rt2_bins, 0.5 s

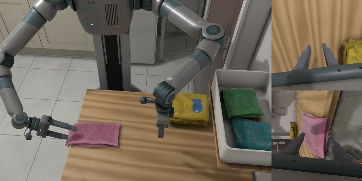R 605 -150 7, 1 92 -40, -1 -40 -92, 84. L 668 288 130, 0 0 -100, -100 7 0, 40. Base. Camera 1388 198 1184, -68 -2 -74, -2 100 -1

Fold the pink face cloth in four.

0 128 128 128 128 128 128 115 128 128 128 128 128 128 176 128 128 128
